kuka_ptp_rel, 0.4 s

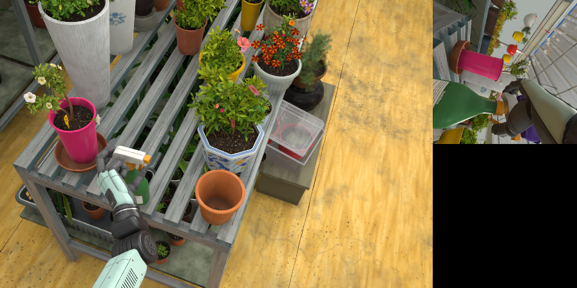R joints -20 57 -58 110 -155 48 141, 564 -362 184, 19 -97 -17, 94 13 33, 71, tips 16 4 125, 24 89 126, 7 91 125, -10 40 60, -21 39 54. Camera 172 61 1053, 22 -55 -81, -88 -48 8

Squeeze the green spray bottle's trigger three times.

PTP_REL {A1 -0.13, A2 -1.26, A3 -0.66, A4 1.30, A5 -2.82, A6 -0.99, A7 -0.84}
GRIP(67.8)
SET_thumb({thumb_x -0.4, thumb_y -35.6, thumb_z 4.7})
SET_index({index_x 1.2, index_y 19.2, index_z 1.5})
SET_middle({middle_x 1.1, middle_y 18.9, middle_z 2.1})
SET_ring({ring_x 0.1, ring_y -1.3, ring_z 1.3})
SET_little({little_x -0.5, little_y 0.1, little_z 1.1})
